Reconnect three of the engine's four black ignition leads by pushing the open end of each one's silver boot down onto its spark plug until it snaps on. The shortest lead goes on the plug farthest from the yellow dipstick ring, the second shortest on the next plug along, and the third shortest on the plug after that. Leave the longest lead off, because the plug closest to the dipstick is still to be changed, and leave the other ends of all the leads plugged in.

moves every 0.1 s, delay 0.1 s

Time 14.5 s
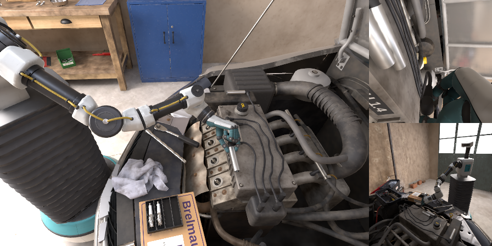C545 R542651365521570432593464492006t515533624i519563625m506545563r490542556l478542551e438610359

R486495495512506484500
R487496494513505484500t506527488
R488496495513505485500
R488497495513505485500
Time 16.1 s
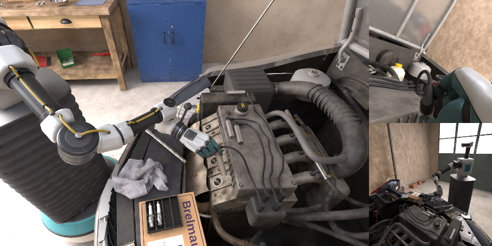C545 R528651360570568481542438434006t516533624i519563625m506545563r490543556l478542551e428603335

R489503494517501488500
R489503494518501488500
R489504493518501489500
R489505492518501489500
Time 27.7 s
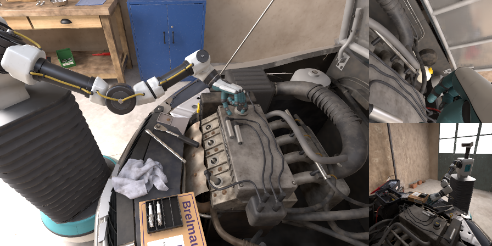C545 R552630398519583447593468484020t515522624i515572625m506543574r490540566l478539559e449600388

R508486511492492509500
R506492509494493507500
R504497507495495506500
R501499503497497503500
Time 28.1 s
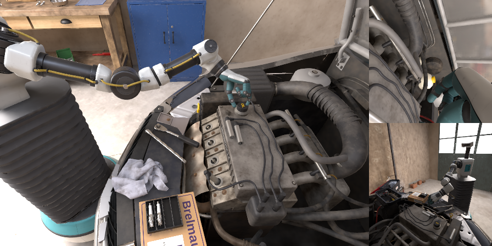C545 R556626402515579441598479497020t515522624i515572625m506543574r490540566l478539559e451593394

hold
hold
hold
hold
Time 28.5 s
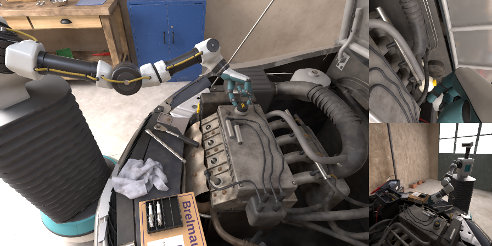C545 R556627403515578440598481499020t515522624i515572625m506543574r490540566l478539559e451593395

hold
R498499500
R498503500e501503501
R498512500e502513500
R498522500500500501500e502524499
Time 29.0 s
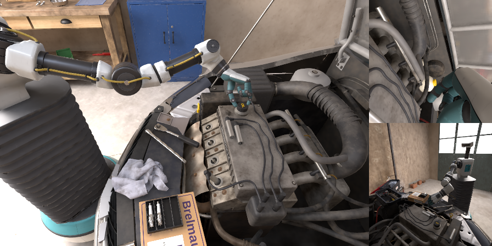C545 R556629403515579440598481499020t515522624i515572625m506543574r490540566l478539559e452594395

R498529499e503531499
R499529500e503533498
R498524499e503532497
R498521499e503531497
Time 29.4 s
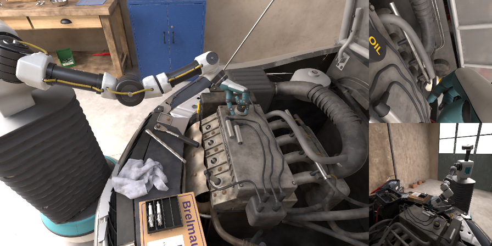C545 R556641403514579440598482499020t515522624i515572625m506543574r490540566l478539559e452607394

R498519499e503530497
R498517500e504530497
R498509500e504526496
R498501500500500499500
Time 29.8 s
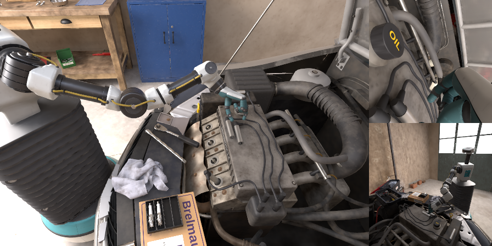C545 R556649403514579440598482499020t515522624i515572625m506543574r490540566l478539559e454619392

R498495499
hold
hold
hold
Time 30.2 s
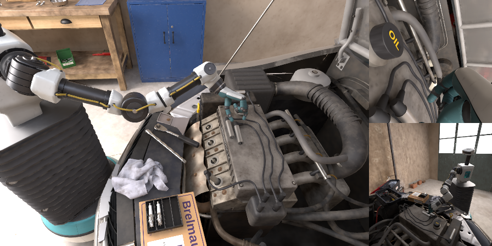C545 R556647402515579440598481499020t515522624i515572625m506543574r490540566l478539559e454621392

R500506500
R501512498500501500500
R502516497
R502515496500502500500
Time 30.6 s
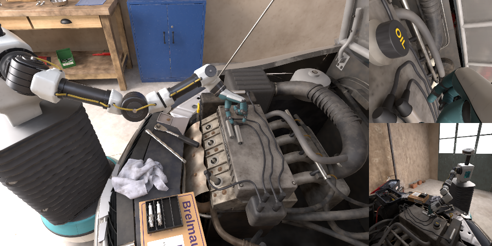C545 R557652402514579440598481498020t515522624i515572625m506543574r490540566l478539559e454621393

R503513497
R504511498
R505510498
R505510499t502497500
